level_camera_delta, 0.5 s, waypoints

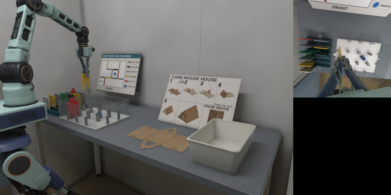R -417 162 1414, 0 100 0, 96 0 -28, 3. Base. Camera 427, -1 23 97, 100 2 0

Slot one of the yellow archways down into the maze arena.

R552520494500540500497 B500500500
